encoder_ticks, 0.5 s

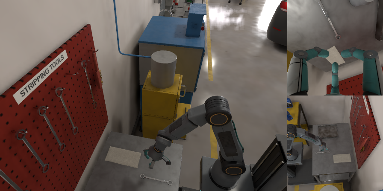R joints -4 19 127 -4 22 -35, 494 36 173, 26 3 -97, 82 53 24, 34, tips 0 -25 133, 22 13 133, -22 13 133. Torso joints 590. Camera 395 628 1233, 17 -73 -66, -97 -23 0
1999,2264,3490,2008,2299,1648,34,0,-25,133,22,13,133,-22,13,133,590

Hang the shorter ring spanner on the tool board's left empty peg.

1960,2463,3495,1992,2238,1743,35,0,-26,133,22,13,133,-23,13,133,590
